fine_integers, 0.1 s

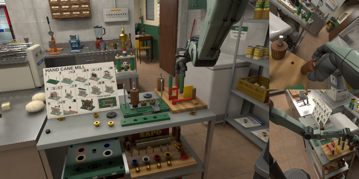R 595 -537 91, -1 0 -100, 84 -54 -1, 57, tips 20 18 149, 31 94 150, 8 94 150, -13 48 79. Camera -122 492 515, 71 -59 -39, -66 -75 -5
59512,-53742,9134,-27490,-15070,94,5702,1952,1806,14884,3083,9397,15014,830,9439,15040,-1326,4827,7935

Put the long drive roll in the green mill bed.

59434,-53774,8552,-27517,-15082,88,5754,1958,1813,14885,3081,9373,15014,826,9408,15035,-1329,4893,7863
